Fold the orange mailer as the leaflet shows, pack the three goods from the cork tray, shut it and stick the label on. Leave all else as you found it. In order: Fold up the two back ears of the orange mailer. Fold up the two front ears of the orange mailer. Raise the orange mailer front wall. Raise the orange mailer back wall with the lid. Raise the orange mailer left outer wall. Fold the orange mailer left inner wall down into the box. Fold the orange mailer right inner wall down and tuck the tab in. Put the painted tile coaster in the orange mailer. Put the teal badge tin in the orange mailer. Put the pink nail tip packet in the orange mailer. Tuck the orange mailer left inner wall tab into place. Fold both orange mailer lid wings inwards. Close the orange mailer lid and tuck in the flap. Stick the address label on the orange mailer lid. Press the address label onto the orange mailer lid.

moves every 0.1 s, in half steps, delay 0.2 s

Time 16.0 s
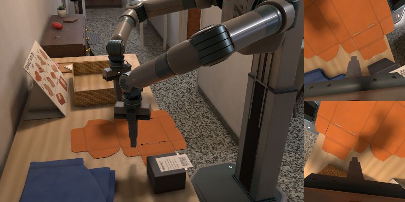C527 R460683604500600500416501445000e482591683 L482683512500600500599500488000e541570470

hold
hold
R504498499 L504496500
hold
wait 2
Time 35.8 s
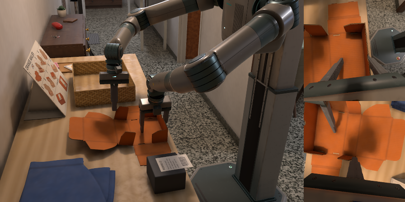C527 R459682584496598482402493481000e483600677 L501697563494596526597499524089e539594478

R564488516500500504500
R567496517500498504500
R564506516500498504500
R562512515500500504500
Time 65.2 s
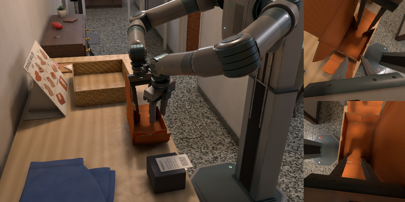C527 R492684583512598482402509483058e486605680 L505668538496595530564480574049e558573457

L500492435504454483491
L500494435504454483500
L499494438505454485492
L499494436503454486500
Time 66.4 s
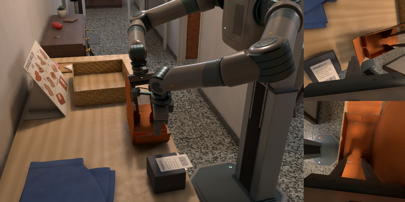C527 R492684583512598482402509483058e486605680 L503671511495594534490466594000e573573449

L484494558e462496517
L485464570496498500500e456484519
L483454584493500498500e444476526
L483470588
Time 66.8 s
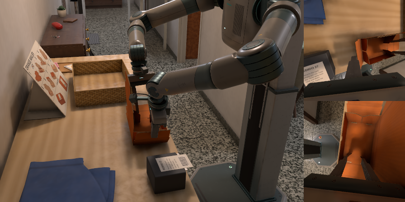C527 R492684583512598482402509483058e486605680 L501673519494594533484466593000e567574452

L483490582498500501500
L488504558
hold
L498502511502500499500
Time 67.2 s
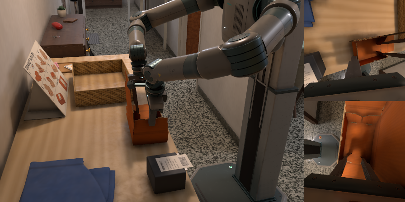C527 R492684583512598482402509483058e486605680 L499670532494595531484468594000e559573457

hold
hold
hold
L498500516
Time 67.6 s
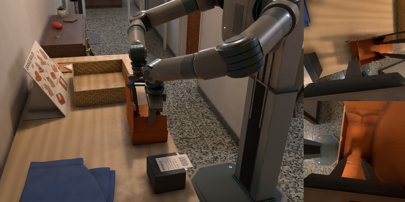C527 R492684583512598482402509483058e486605680 L499670533495595532484468593000e558573457

L495502526503498501500
L494508528
L495514519503500501510
L497522510
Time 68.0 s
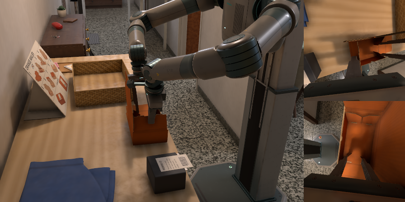C527 R492684583512598482402509483058e486605680 L498671536494594533484467593000e557574458

L499530503502500499531
L499538503502500499500
L500540504504500500537
L500534504
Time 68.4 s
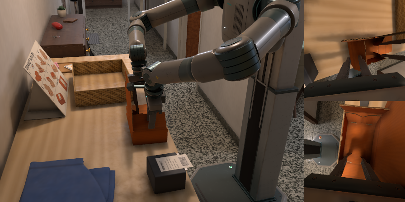C527 R492684583512598482402509483058e486605680 L498675536494594534484466592031e556577459

hold
hold
hold
hold
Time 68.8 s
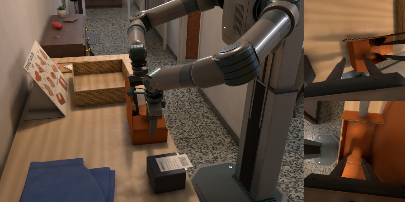C527 R492684583512598482402509483058e486605680 L498678537494593536484464592069e557580459

L499512513500500500500
L497522525502500499500e482512514
L496530534
L494532534500500500497
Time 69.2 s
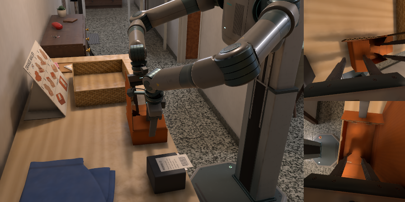C527 R492684583512598482402509483058e486605680 L498680538493593536484463592068e556581459

L494536528496500500500
L497538519491500499493
L500538511486500497500
L501536502479500495495
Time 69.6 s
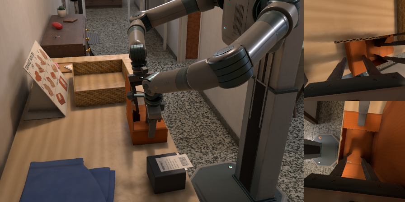C527 R492684583512598482402509483058e486605680 L497685542493593536484464592059e552583463

L501534497474500495500
L500532496470500495494
L500532496467500493500
L502528493465500492493e438494556
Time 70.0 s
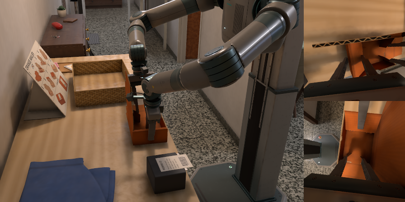C527 R492684583512598482402508483058e486605680 L497690542496597524484475595048e546584468

L500524489465500492500
L501518487467500493489
L501510487476500494500
L502502489486500497487
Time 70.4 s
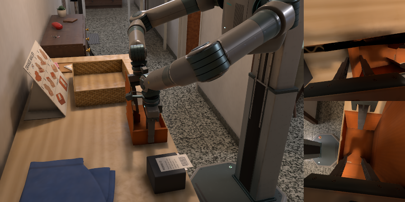C527 R492684583512598482402508483058e486605680 L498695540499600504483496598031e538583476

L502498489
R503534514 L502496493
hold
L501496497
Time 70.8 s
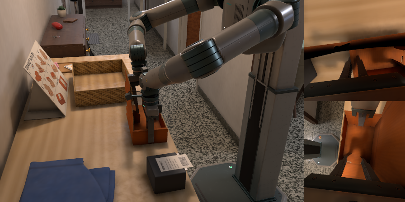C527 R492684583512598482402509483058e486605680 L498695539500600500483500599018e536583478

hold
L500498500500500500489
hold
hold
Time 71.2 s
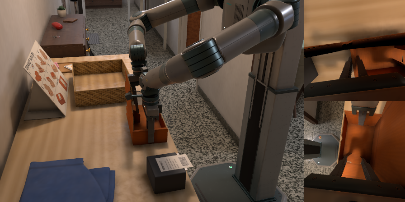C527 R492684583512598482402509483058e486605680 L498694538500600500483500599014e536582478

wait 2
L499504503
L499510503
L499516503
L501522502
L500526500
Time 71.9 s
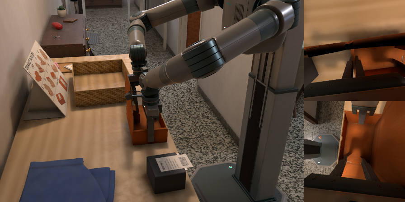C527 R492684583511598482402508483058e486605680 L498694538500600500483500599009e536583478

L501528502
L501526502500500500497
L501520502
hold
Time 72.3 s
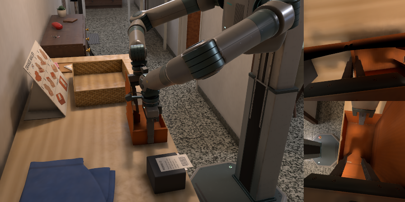C527 R492684583511598482402508483058e486605679 L498696538500600500483500599009e536584478

hold
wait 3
R506510515
R511486513506500498500
R519466499500508500500
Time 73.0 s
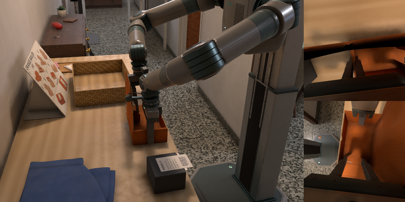C527 R492684583512598482402509484058e486605680 L498697538500600500483500599009e536584478

R524454478491516504497
R527456453479526506500
R530470439472534506493
R532486434471538507500
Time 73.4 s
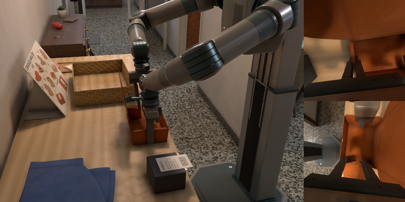C527 R495679581509597478401507491056e486604681 L498697538500600500483500599009e536584478

R531492430468538506492
R529494431468538506500
R527494431468540506493
R525492432469540508500
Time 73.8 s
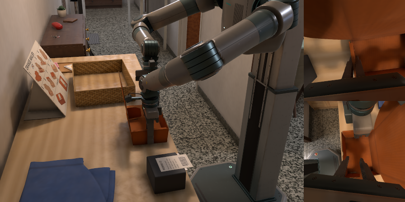C527 R500677570499592461401503511043e490612680 L498697538500600500483500599009e536584478

R524492430469540508492
R522492429469540508500
R521492432469540508493
R519492433467540509500
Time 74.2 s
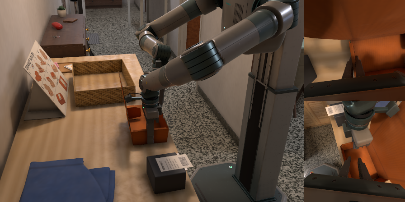C527 R503676559485584448405503532028e496625677 L498697538500600500483500599009e536584478

R518490435467538509493e564582460
R518492435467538509500
R516492438469538508486
R514510449474532506500
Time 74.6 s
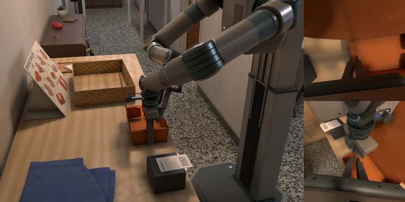C527 R506674546467572438416507553000e506638670 L498697538500600500483500599009e536584478

R510528464481524505500
R505540479489514504500
R503542490
R501538497e514512503 L503512501
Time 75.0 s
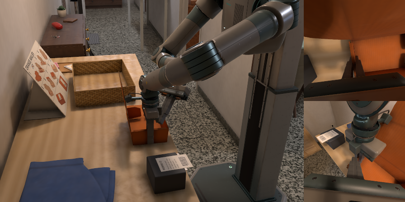C527 R507677540457565437423510563000e517649664 L498697538500600500483500599009e536584478

R500536500e509506505 L503514501
R502540499e505504502 L503516501
R501542497 L503518501
L503520501
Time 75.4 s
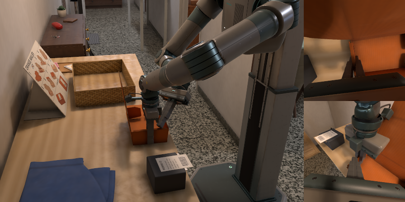C527 R507679540455561435423511563000e519650665 L498697538500600500483500599009e537585478

L503522501
L503522501499500498504
R503534497
R506520498 L503512501
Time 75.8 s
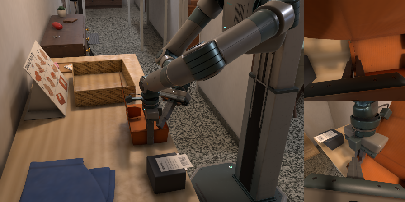C527 R507680540454561435424511564000e520650666 L498698538499600501483499599009e537585477

R506504498 L503508501497500499500
R503482501 L503506501
R500462511509500494500 L503506501497500499519
R487456550517504489500e460466507
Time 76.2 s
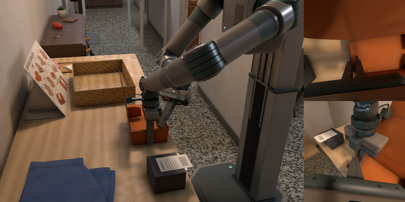C527 R507680541455562436424511564000e519650665 L498698538500600500483500599009e537585478

R476462593525508482500e449454529 L502508506500500500500
R466476632534512476500e442446550 L504510505
R461486646537514475500e446444560 L504514505
R459490653539514474500e449442563 L502516506
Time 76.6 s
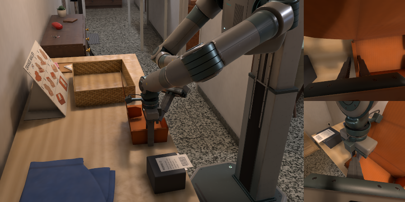C527 R504674551459572445427510567000e513645669 L498698538500600500483500599027e537585478

R460492655541514473500e455442565 L502520506
R457494654541514473500e460442567
R457502654541516473500e466444567
R454514651540516471500
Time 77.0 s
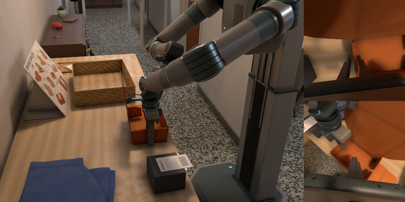C527 R499672576467588465434505575000e506636680 L498698538500600500483500599027e537585478

R451526650538516472500
R447538643536518471500
R447548639534518472500
R445556633534518472500
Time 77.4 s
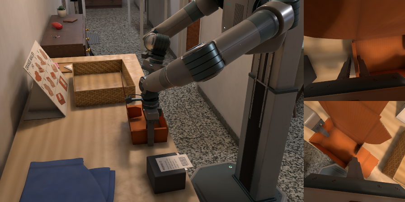C527 R491676600480597486441499581000e503628692 L498698538500600500483500599026e537585478

R446560626530516473500
R456564607526514479500
R465566587518510485500
R480566559
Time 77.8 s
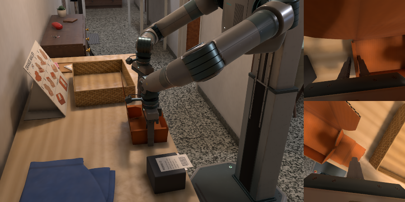C527 R483687622496600505449493586000e504625701 L498698538500600500483500599026e537585478

R487560539
R495552521
R498540511
R500526504
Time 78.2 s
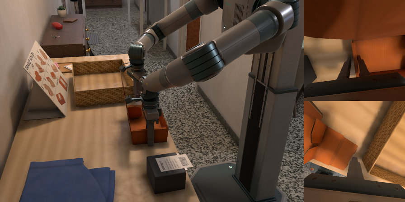C527 R481695628499600508450493586000e506626704 L498698538500600500483500599026e537585478

hold
hold
hold
R500504500502500499500
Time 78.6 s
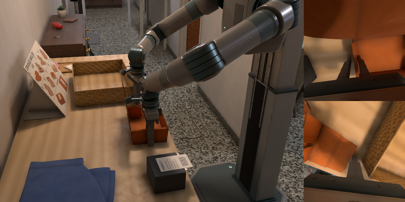C527 R481698629498600508450492586000e507627704 L498698538500600500483500599026e537585478

hold
hold
hold
R507504497494504500500
R517504493489506498500
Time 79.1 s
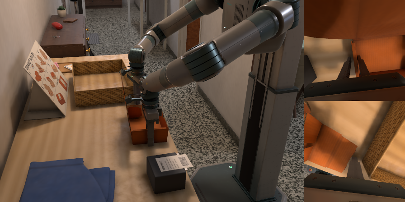C527 R481698629499600509450492586000e507627704 L498698538500600500483500599026e537585478

R520504490484506498500
R516502487486504497500
R511498489e501496508
R507490491495500498500
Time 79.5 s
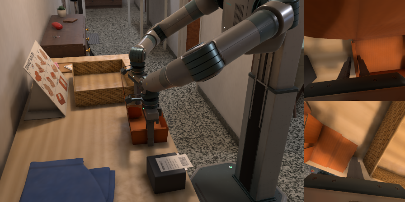C527 R482698628499600503452497588000e510628707 L497698538500600500483500599026e537585478

R507478491491502506500
R506468489486506514500
R508468486482510520500
R508472486482512520500
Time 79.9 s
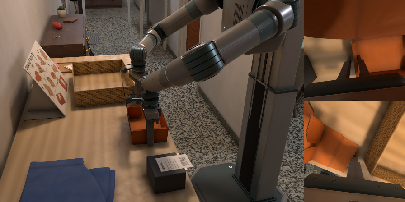C527 R483697628497600500454499589000e510626710 L497698538500600500483500599026e537585478

R506476487484512519500
R506480487484512519500
R506482487483512517500
R505484485481512518500
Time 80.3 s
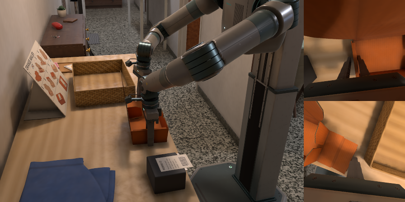C527 R483693627485599492460501592000e514627715 L497698538500600500483500599026e537585478

R505484485481514516500
R505484485481514516500
R505486485482516514500
R505486485481516512500
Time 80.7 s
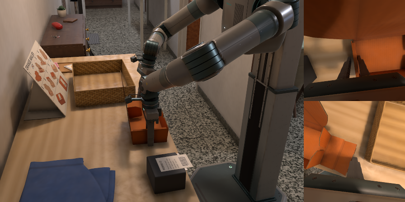C527 R484690626472595485468506595000e519628719 L497698538500600500483500599026e537585478

R505488485480518510500
R505486485480518508500
R506486487482518503500
R506486487482520498500
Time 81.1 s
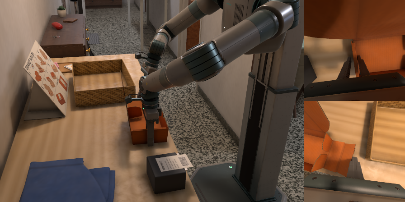C527 R484688624465591480476512596000e523631722 L497698538500600500483500599026e537585478

R506488489483520494500
R506488489483520489500
R507484484483514479500
R508480482486508469500
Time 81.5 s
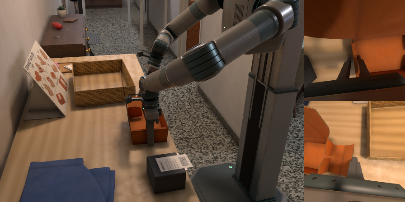C527 R484686623462589476487521597000e526632723 L497698538500600500483500599026e537585478

R506482483489504472500
L503520503
hold
hold
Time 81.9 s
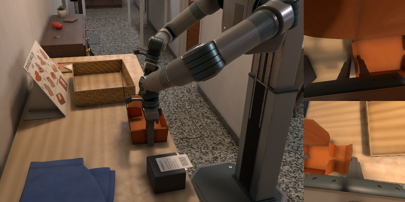C527 R485683621474592470496529595000e524630723 L497698538500600500483500599026e537585478

hold
R504490483499494486500
R506480472497488471500
R509466458497480460500
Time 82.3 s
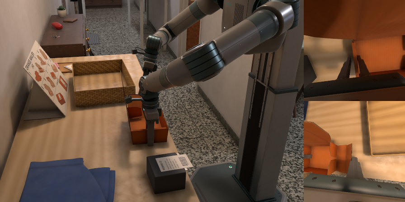C527 R485683621476592470496530595000e523630722 L497698538500600500483500599027e537585478

R512458448498478462500
R513452439499476470500
R513450435502478482500e440486429
R512448427503484490500
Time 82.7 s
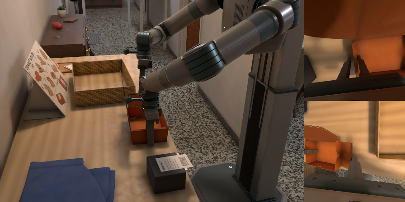C527 R487678614499595467492532594000e514627715 L497698538500600500483500598027e537585478

R512452422
R514470420
R512492422498500501500
R511508434496500501500
